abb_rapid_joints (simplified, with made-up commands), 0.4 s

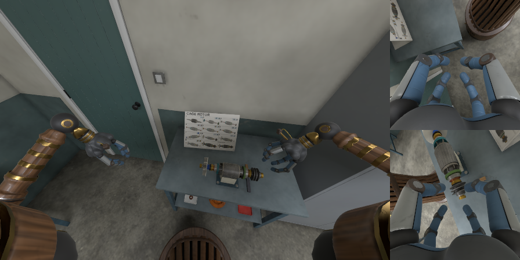R joints 92 82 -103 110 112 -74 97, 493 -421 249, -4 56 -82, 9 -82 -57, 70, tips 0 -45 179, 45 0 179, 0 45 179, -45 0 179. L joints 91 60 -81 120 90 -100 45, 493 394 287, 0 -42 -91, -96 -25 12, 42, tips 0 31 179, 31 0 179, 0 -31 179, -31 0 179. Torso joints 471. Base. Head 0 46. Camera 115 -1 897, 69 0 -72, 0 -100 0
T_ROB_R: MoveAbsJ [91.8,81.6,-102.5,110.2,112.1,-73.8,96.7], v10, fine, tool0;
T_ROB_R: g_MoveTo 69.5;
T_ROB_R: Set_thumb [0.0,-44.6,178.7];
T_ROB_R: Set_index [44.8,-0.2,178.7];
T_ROB_R: Set_middle [0.3,44.5,179.0];
T_ROB_R: Set_ring [-44.7,0.4,178.5];
T_ROB_L: MoveAbsJ [90.7,59.6,-81.5,120.3,90.0,-100.3,45.2], v10, fine, tool0;
T_ROB_L: g_MoveTo 42.5;
T_ROB_L: Set_thumb [0.0,31.3,178.6];
T_ROB_L: Set_index [31.3,0.0,178.8];
T_ROB_L: Set_middle [-0.3,-30.8,179.0];
T_ROB_L: Set_ring [-31.4,0.3,178.7];
Set_torso [471.2];
Set_base [0.0,0.0,0.0];
Set_head [-0.1,46.1];

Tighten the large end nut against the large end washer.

T_ROB_R: MoveAbsJ [90.9,87.1,-100.0,119.7,105.7,-70.8,99.3], v150, fine, tool0;
T_ROB_R: Set_thumb [0.0,-44.1,178.7];
T_ROB_R: Set_index [44.4,-0.2,178.6];
T_ROB_R: Set_middle [0.3,44.4,178.9];
T_ROB_R: Set_ring [-44.4,0.4,178.5];
T_ROB_L: MoveAbsJ [90.7,59.7,-81.4,120.4,90.0,-100.3,45.3], v10, fine, tool0;
T_ROB_L: g_MoveTo 42.6;
T_ROB_L: Set_thumb [0.0,30.7,178.4];
T_ROB_L: Set_index [30.9,0.1,178.7];
T_ROB_L: Set_middle [-0.6,-31.7,178.8];
T_ROB_L: Set_ring [-30.9,-0.1,178.3];
Set_base [0.0,0.2,0.0];
Set_head [-0.2,46.2];
